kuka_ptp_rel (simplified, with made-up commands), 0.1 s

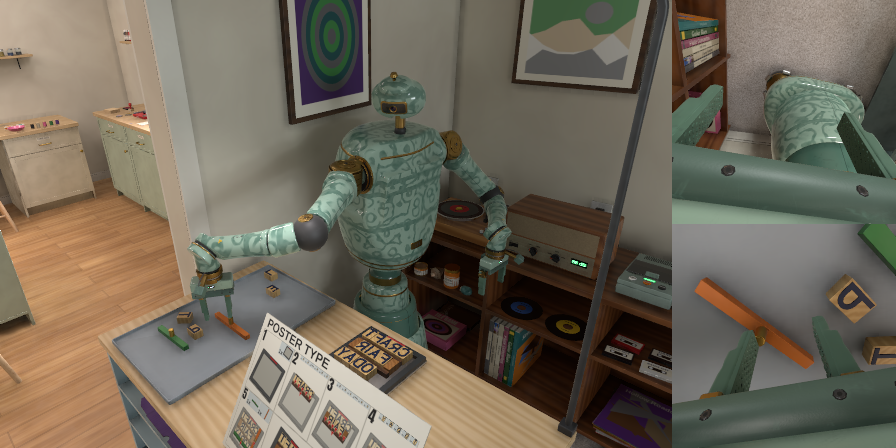R joints 89 52 107 89 65 96 40, 21 -696 923, 0 2 -100, -53 -85 -2, 53. L joints 25 43 -54 116 75 -110 92, 331 207 762, 0 0 -100, 0 -100 0, 110. Torso joints 339. Base. Camera 1102 -1137 1711, -70 57 -42, 65 76 -4

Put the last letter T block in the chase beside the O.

R: PTP_REL {A1 -1.56, A2 4.65, A3 1.63, A4 -4.69, A5 -0.67, A6 -0.38, A7 2.12}
L: PTP_REL {A1 0.02, A2 -0.02, A3 0.01, A4 -0.06, A5 0.02, A6 0.01, A7 -0.04}
